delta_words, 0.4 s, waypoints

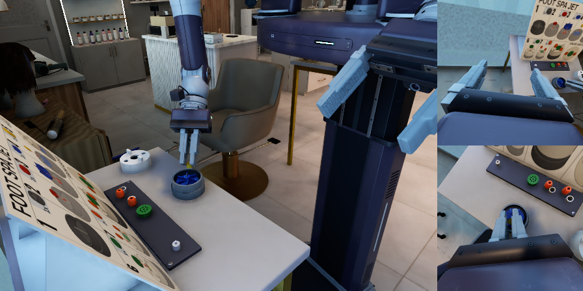R -89 347 599, -10 76 -64, -99 -1 15, 13. L 157 131 301, -68 64 -35, -49 -5 87, 94. Base. Camera 1281, -2 46 89, 100 5 0

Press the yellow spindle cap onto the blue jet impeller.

R left 6 down 3 near 10 tipaway 0 close 13 L right 0 B500500500
